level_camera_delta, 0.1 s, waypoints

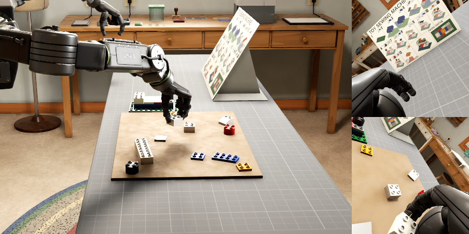R -1 485 1415, 1 100 0, 78 0 63, 26, tips 13 18 104, 20 57 106, 6 57 105, -8 35 48, -18 34 44. L -232 363 2010, 0 100 0, -95 0 -31, 44, tips 13 -11 104, 20 -67 105, 5 -67 105, -9 -34 55, -18 -32 50. Base. Camera 565, 0 32 95, 100 0 0

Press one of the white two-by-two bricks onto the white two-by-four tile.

R468493578500475500485t503528491i498485495m499487495r500500500l500500500 L500500501500500500501t500500500i500500500m500500500r500500500l500500499 B500500500
